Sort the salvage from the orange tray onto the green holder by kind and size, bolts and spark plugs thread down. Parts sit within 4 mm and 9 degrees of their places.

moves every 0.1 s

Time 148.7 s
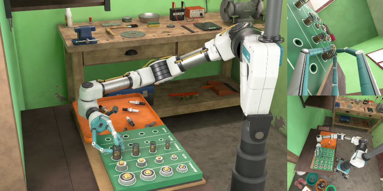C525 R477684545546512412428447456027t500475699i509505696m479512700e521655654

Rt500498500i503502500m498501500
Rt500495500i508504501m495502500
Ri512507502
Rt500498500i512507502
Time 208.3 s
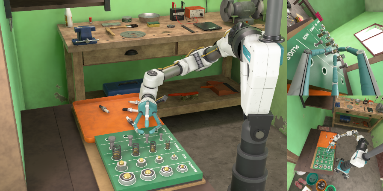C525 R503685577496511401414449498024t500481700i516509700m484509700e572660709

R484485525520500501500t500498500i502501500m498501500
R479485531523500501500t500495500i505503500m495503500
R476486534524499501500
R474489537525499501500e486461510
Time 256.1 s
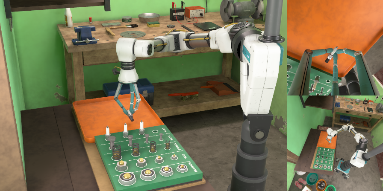C525 R486692628503600496596498529006t500486698i505505697m495504697e540634701

R504490495492522492500
R504490494492523491500
R504491493493523490500
R505491493493522489500i493489496m508487495
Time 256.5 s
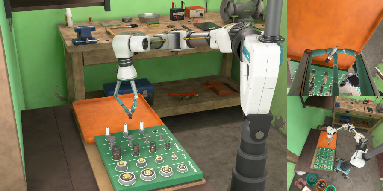C525 R488689626511598486599490504006t500486698i505505697m495504696e541634702

R506491492494522488500
R506490491494522488500
R506490491495522487500
R506490490495522487500
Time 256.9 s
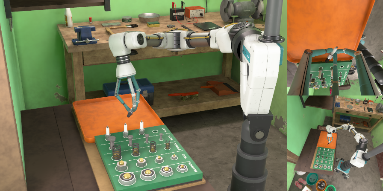C525 R490686623519595476595477481006t500485698i505505697m495504696e542634702

R507491490496521486500
R507491489496521486500i494489496m507487495
R508491489497521485500
R508491489497521485500
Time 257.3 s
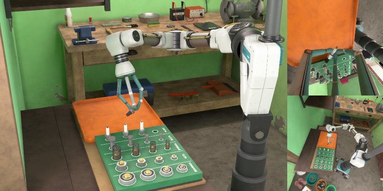C525 R492684619527590466584461461006t500485698i505504697m494504696e542634702

R508491489497520485500
R508492488498519484500i495489496e502499502
R508493488498519483500e501498501
R508493488498519482500
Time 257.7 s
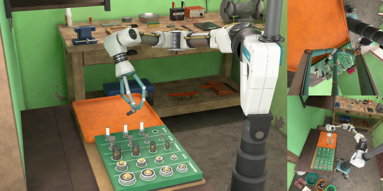C525 R495681615534584458565447446006t500485698i505504697m494503696e542634702

R508493488499519482500
R508493488499518482500i496489497m506487496
R509493487500517482500
R509493487500517481500
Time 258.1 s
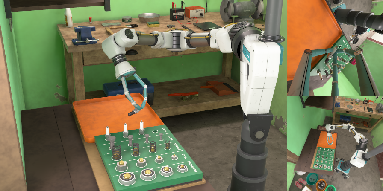C525 R498678611540576449541435436006t500485699i506504697m494503697e542634702

R509494487500517480500
R509494487500516480500
R509495487501516480500
R508495487501515479500
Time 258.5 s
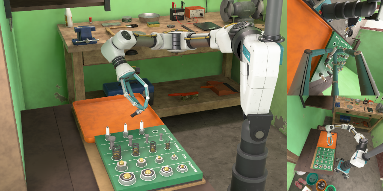C525 R501676607546567441514429430006t500485699i506504697m494503697e542635702

R509496487502514479500t500518493i497489497
R509496488502514478500
R509497488502513478500
R509497488502513478500e500502500
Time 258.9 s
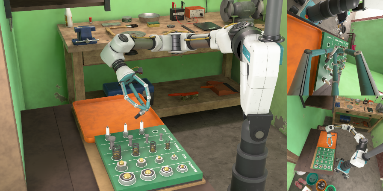C525 R504675602551556435486431429006t500485698i506504697m495503697e542636702

R508498487502512478500
R508498488503511477500
R508499488503510477500
R508500489504510476500
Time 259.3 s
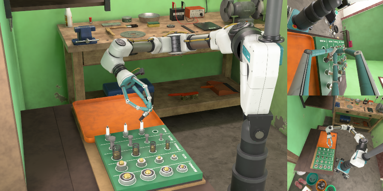C525 R506673598555545430460440431006t500485698i506504697m495503697e542637701

R507501489504509476500
R507501490504509476500
R507502490504508476500
R507503490504507476500
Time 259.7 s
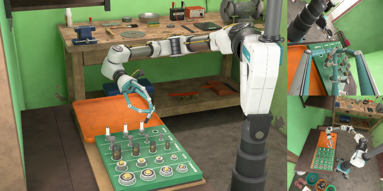C525 R508673595558533426439457433006t500485698i506504697m495503697e542640700

R507504491504506476500e499507496
R506505491504506476500e498506495
R505506492504505475500i498489497
R505506493504504477500
